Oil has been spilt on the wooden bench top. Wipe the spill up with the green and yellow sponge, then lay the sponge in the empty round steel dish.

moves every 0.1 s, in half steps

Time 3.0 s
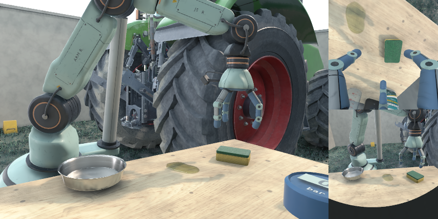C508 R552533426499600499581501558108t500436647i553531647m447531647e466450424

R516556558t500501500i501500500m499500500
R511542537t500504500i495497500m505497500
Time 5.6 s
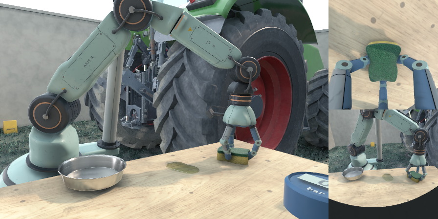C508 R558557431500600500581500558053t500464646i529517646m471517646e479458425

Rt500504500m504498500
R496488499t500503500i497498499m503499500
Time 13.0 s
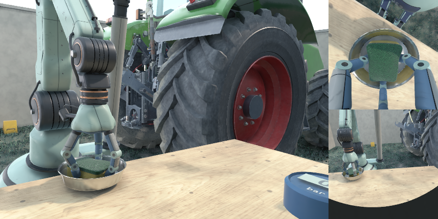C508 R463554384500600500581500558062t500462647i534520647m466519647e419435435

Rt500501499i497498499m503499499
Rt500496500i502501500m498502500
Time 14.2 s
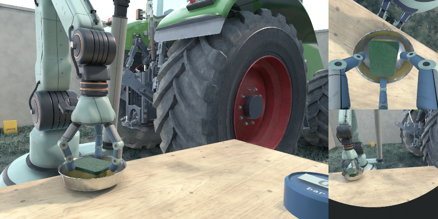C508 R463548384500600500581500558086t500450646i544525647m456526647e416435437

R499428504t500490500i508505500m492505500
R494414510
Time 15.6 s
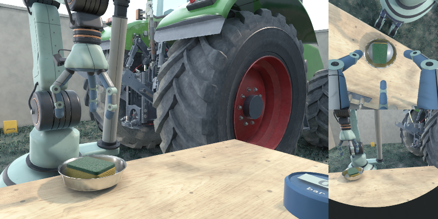C508 R457522391500600500581500558104t500440646i552530647m448530647e401439455

hold
hold
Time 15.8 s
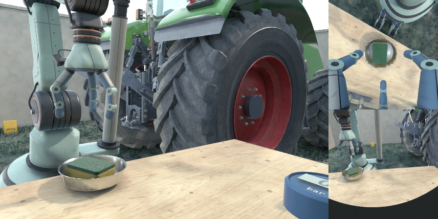C508 R457522391500600500581500558104t500440646i552530647m448530647e401439455

hold
hold
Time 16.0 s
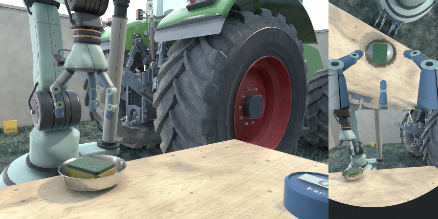C508 R457522391500600500581500558104t500440646i552530647m448530647e401439455

hold
hold
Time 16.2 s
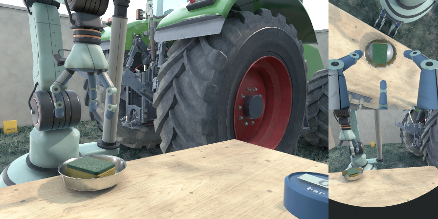C508 R457522391500600500581500558104t500440646i552530647m448530647e401439455

hold
hold
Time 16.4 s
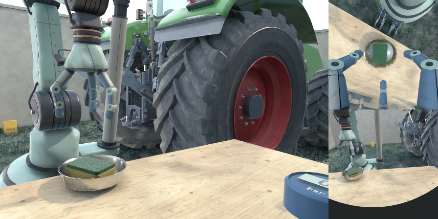C508 R457522391500600500581500558104t500440646i552530647m448530647e401439455

done
